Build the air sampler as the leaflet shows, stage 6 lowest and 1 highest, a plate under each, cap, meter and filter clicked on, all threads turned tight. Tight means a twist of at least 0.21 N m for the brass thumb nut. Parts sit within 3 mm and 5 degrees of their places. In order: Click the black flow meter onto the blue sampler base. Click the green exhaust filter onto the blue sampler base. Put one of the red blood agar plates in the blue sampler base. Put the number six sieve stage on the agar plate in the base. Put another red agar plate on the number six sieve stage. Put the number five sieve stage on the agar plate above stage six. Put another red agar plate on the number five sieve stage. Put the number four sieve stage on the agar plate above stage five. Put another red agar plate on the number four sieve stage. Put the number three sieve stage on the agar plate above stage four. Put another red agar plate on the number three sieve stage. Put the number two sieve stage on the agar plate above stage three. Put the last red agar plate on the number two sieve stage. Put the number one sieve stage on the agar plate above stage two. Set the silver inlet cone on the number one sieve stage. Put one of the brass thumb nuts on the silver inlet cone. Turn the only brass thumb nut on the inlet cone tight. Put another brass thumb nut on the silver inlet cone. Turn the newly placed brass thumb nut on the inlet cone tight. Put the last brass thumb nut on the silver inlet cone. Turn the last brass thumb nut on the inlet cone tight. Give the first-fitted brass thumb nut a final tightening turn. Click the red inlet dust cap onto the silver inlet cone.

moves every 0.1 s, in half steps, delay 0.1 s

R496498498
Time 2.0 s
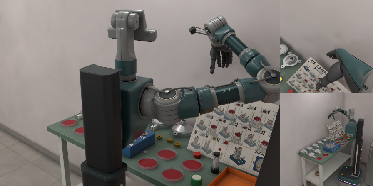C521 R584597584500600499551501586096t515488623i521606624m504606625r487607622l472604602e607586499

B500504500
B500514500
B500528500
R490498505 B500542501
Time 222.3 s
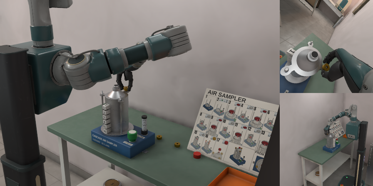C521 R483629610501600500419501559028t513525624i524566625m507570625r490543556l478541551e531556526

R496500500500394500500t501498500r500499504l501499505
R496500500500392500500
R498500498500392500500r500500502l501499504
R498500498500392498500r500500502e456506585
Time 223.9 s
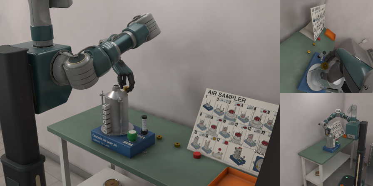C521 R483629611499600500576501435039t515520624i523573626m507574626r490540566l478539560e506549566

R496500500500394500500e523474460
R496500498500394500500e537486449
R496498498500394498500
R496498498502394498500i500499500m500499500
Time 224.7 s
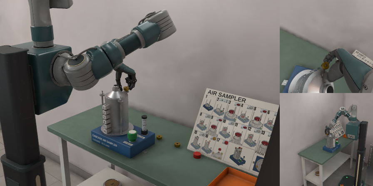C521 R483629611500600499581501558030t515525624i524569626m507570626r490540566l478539560e518545547

R496500500500500500500t500498500i500498499m500498499
Rt501508498i499493499m500493498r500500499l500500499
Rt502523492i498486496m499486495r500500497l501500497
Rt504535484i498480493m499481492
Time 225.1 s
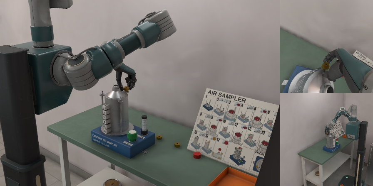C521 R483629611500600499581501559026t515528624i524568625m506570625r490540566l478539560e518545547

Rt504534484i498480493m499481492r500500497
R498498498500528500500t504534484m499480492r500500497l501500498
R500496498502570500500t504533484l501500498
R500496498502600500500t504531485i496484494r500500497l500500498
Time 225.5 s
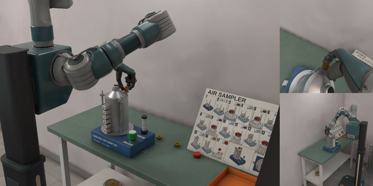C521 R483629611500600499585501553018t516533623i525564625m506568625r490540562l479539556e517545548

R502498498500610500500t503528487i496485495m501483493r500500497l500500498e458514563
R502496498500610500500t502524490i497487496m501486494l500500498
R500496496498610500500t500522491i498488496m501488495r500501497l500501498e461510547
R500498494498610500500t499520493i498489497m501489496l500501498e464504537
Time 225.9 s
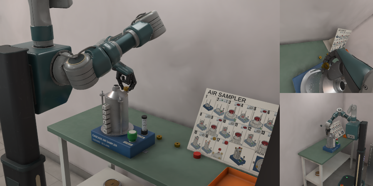C521 R483629612500600501598500481018t517532623i524564625m505567625r490540559l479539554e509548561

R498498494500608500500t498518493i498491497m501490496
R498498494500608500500t498517494m500491497r499501499l500501499
R497498492500610502500t498516495i498492498m500492497e505526508
R497498492500610502500t498518494r500502499l500501499
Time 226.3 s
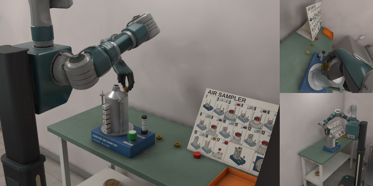C521 R484629612501600501556500417019t517531624i525564625m507566625r490541557l478541552e505550567

R496498494500608502500t498521492i498492497m500491496
R496498494500608502500m499492497r500502499
R494498494500610502500t499520493
R494498494500610502500t500522492i498493498
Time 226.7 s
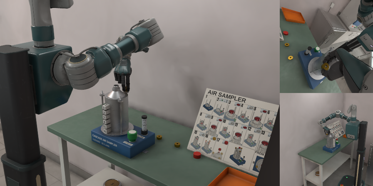C521 R484629611501600500480500402019t516530624i524563625m506566625r490543556l478542551e509555564

R492498495500610502500t501525491i498492498m500491497
R492496497502608502500t501526490m500490496
R492496497502608502500
R492496499502610502500t501524491m500491496
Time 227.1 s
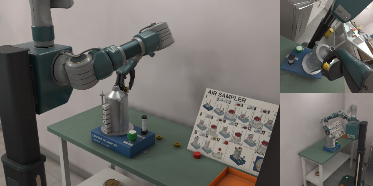C521 R484629611501600499422500438019t515530624i524562625m506565625r490543556l478542551e519556553

R492496499502610502500t501522492i498493497e536478415
R492496501502610502500e524464418
R494496500502610500500t502521493i499494498m500491497e515460425
R494496502502610500500t502522492
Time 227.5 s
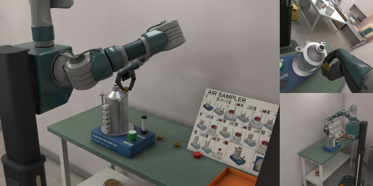C521 R484629610500600499402500521019t514530624i523562625m506566625r490543556l478542551e526551536

R492498503504608500500t502523492i499492498m500490496
R494496502504582500500t501511497i499496499m500495498
R496496502504540500500t500499500i499500500m500499500
Ri500501500m500501500
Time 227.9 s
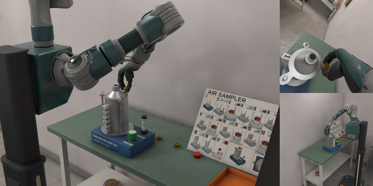C521 R483629610500600499441501580019t513530624i524562625m506567625r490543556l478542551e521534529

Rt501499500i500503500m500502500
R498498500500472498500t501500500i500503500m500503500
R496498500500432498500t500498500i500504500m500504500
R502500498500404500500t501494500i500507500m500506500r500499502l500499501
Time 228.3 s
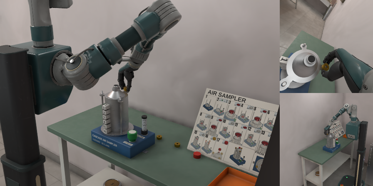C521 R483629611500600499439500579025t514526624i524565625m506568625r490543556l478542551e521535529

R504500498500394500500t500493500m500504500r500498506l501498505
R498500500500392500500t501495500i500505500m500502500r500498504l500499504
R494498500500394500500r500498507l500499503
R494500498500394500500t501500500l501498503
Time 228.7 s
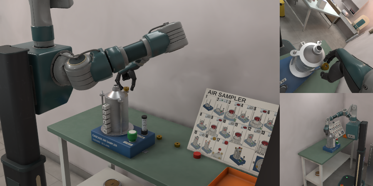C521 R484629611500600500402500519038t515520624i524572625m506573625r490541560l478540554e527554536

R496500498500394500500t500501500r500499505l501498503e460516585
R498500498500394498500r500500502
R498500500500394498500r500500501
R498500500498394498500r500500501l500501501
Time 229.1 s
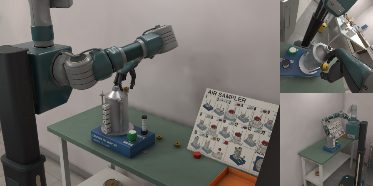C521 R484629611499600501416500445038t515520624i524573625m506573625r490540565l479538558e520558552

R498500498498394496500
R496500496500392496500l500501501
R496500496502392496500m501503500l500500501e460480535
R496498500502394498500e456456527
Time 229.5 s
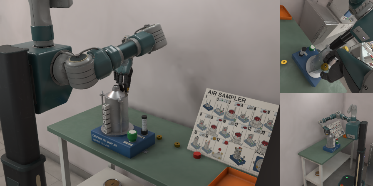C521 R484629611499600500478500403037t515521624i524573625m506573625r490540566l479539559e511559564

R498500500500394498500
R498500500500394498500
R498500500500394498500e494472494
R496498500500396498500
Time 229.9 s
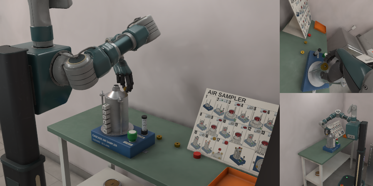C521 R484629611500600500552500415038t515521624i524573625m507574625r490540566l478539559e505552567

R496498498500396498500
R496498500500396500500
R496498500500394500500
R496500498500394498500
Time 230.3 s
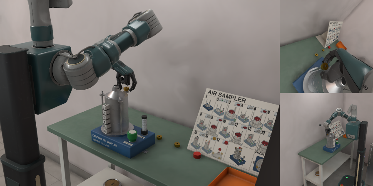C521 R484629611500600500597500474038t515521624i524573625m507574625r490540566l478539559e507546562

R496500498502396498500i500501500
R496498498502422500500t500506500i500495500m499494500
R496498500500464500500t500510500i500490500m499489500
Rt500506499i500498500m500498500r500500499
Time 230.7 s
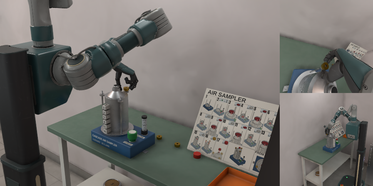C521 R483629611500600500590500543036t515521624i524572625m507573625r490540566l478539559e516543550

R496500502500500500500t501518495i499492498m500493497r500500497l501501498
Rt503529488i498487495m500487494
Rt503526490i498487496m499487495r500500497l501501497
Rt503523492i499489497r500500497
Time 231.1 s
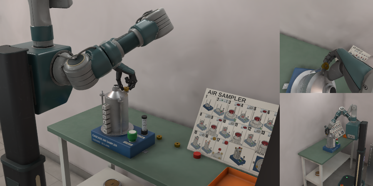C521 R483629611499600500588501547020t515531623i523566624m506567624r490540564l479539558e516544550

Rr500500497l500500498
Rm500488496r500500497l500500498
Rt502523491r500500497l500500498
R498498500500510498500
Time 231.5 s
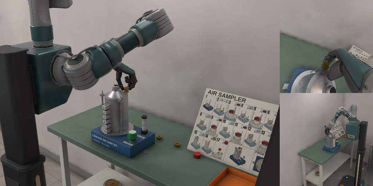C521 R483629611499600500588501547019t516532623i524565624m505566624r490540561l479540555e516544550

R500498500500546498500t502522492i498490497m500489496r500501497l500501498
R502498500500584498500t502524491i498489497m500488495l500501498
R502498500500604500500t502527489i498488496m500487495l500501498
R502500500500608500500t503530487i498487496m500486494r499501499
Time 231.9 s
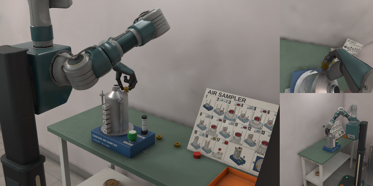C521 R483629612500600500598500518019t516531623i524565624m506566624r490541558l479541553e512545556

R502500498498608500500l500501499
R502498496498608500500r500501499e476526536
R502500496500608500500t504529487r500502499
R500500496500608500500t503528488i498489496m499487495
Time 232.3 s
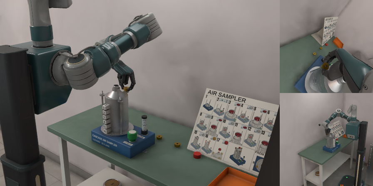C521 R484629612500600500583500444019t515531623i524564624m507566624r490541557l478542551e507550565

R500498494498608500500t503527489m499488495
R500500494498606500500t503526489
R498500494500606500500t503526490i498490497e519520489
R497498492500608502500t503525490m500489495
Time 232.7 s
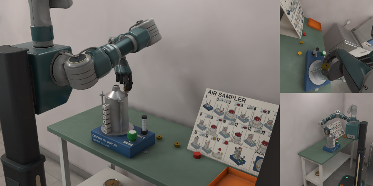C521 R484629612500600500530500405019t515531623i524564624m506566624r490543556l478542551e507556567

R498498494500608502500
R496500494498608502500i498491497m500489496e539510459
R496498494500608502500
R496498494500608502500t504525490
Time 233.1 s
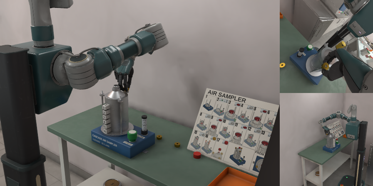C521 R484629612500600500447500415019t515531623i524564624m506566624r490543556l478542551e514558560

R494498496500606502500
R494498496500606502500e541486425
R494498496500608502500
R494498498500608502500
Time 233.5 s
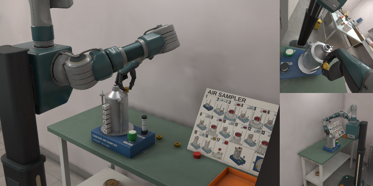C521 R484629611500600500403500475019t515531623i523564624m506566625r490543556l478542551e523556546

R494498498500606502500t504526490i498489497m499488495
R494498498500604500500e511462431
R494498500502604500500
R492498503502598502500t502520493i499490497m500490496
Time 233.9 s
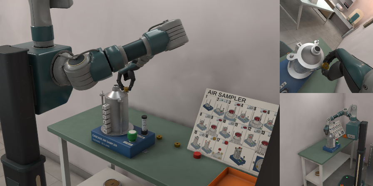C521 R484629611500600500409500541019t515532623i523565625m506566625r490543556l478542551e528549530

R494498502502564502500t500507498i500497499m500497499
Rt499500500i500501500m500501500
Rt500499500i500502500m500502500
R498498500500492500500t500500499i500503500m500503500
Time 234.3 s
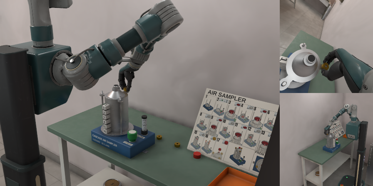C521 R484629611500600500444499583021t515530624i523565625m505566625r490543556l478542551e521535528

R496500500500458498500t500499499i500503500m500503500
R498500500500420498500t500494499i500506500m500506500r500499501l500499501
R502500500500398500500t500492500m501504500r500499502l500500503
R500500498498392500500t500492501r500498506l501498505
